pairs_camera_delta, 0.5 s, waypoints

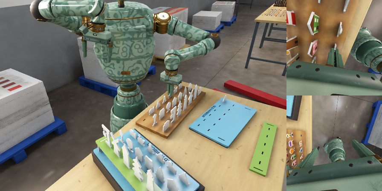R -214 -178 918, -13 86 49, -96 -23 15, 110. L 155 -14 1139, 3 85 52, -80 -29 52, 3. Base. Camera 627, -3 -86 -52

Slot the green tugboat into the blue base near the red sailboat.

R: position x=+0 y=+0 z=+0 | L: position x=+3 y=-35 z=-24 rotation rx=+0.0 ry=+0.1 rz=+0.3 grip=-3 | base forward=+0 left=+0 turn_left=+0.0
